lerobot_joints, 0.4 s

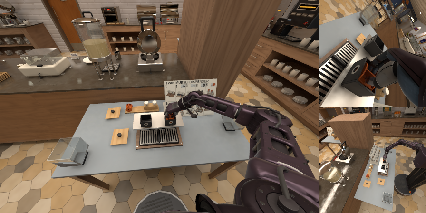R joints 62 59 -75 95 -79 46 123, 508 -184 208, 20 3 -98, 23 97 8, 13, tips 12 26 104, 19 52 106, 5 52 105, -9 34 50, -19 34 45. Torso joints 730. Base. Head -14 46. Camera 129 -23 713, 68 -17 -72, -25 -97 0
{"j1.pos": 61.9, "j2.pos": 58.8, "j3.pos": -74.8, "j4.pos": 95.2, "j5.pos": -79.0, "j6.pos": 46.3, "j7.pos": 123.1, "grip.pos": 17, "thumb_x.pos": 12.1, "thumb_y.pos": 26.1, "thumb_z.pos": 104.4, "index_x.pos": 19.1, "index_y.pos": 52.0, "index_z.pos": 105.5, "middle_x.pos": 4.7, "middle_y.pos": 52.0, "middle_z.pos": 105.3, "ring_x.pos": -8.6, "ring_y.pos": 34.2, "ring_z.pos": 49.6, "little_x.pos": -18.6, "little_y.pos": 34.2, "little_z.pos": 45.5, "t1.pos": 730.3, "forward.pos": 0.0, "left.pos": 0.0, "turn_left.pos": 0.0, "pan.pos": -14.4, "tilt.pos": 45.8}

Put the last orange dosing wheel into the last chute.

{"j1.pos": 63.3, "j2.pos": 59.5, "j3.pos": -74.3, "j4.pos": 96.4, "j5.pos": -78.8, "j6.pos": 47.8, "j7.pos": 124.5, "grip.pos": 16, "thumb_x.pos": 12.3, "thumb_y.pos": 25.9, "thumb_z.pos": 104.5, "index_x.pos": 20.0, "index_y.pos": 51.8, "index_z.pos": 105.4, "middle_x.pos": 4.7, "middle_y.pos": 53.0, "middle_z.pos": 105.5, "ring_x.pos": -8.6, "ring_y.pos": 34.2, "ring_z.pos": 54.6, "little_x.pos": -18.6, "little_y.pos": 34.2, "little_z.pos": 47.5, "t1.pos": 730.3, "forward.pos": 0.0, "left.pos": 0.1, "turn_left.pos": 0.0, "pan.pos": -14.2, "tilt.pos": 45.7}
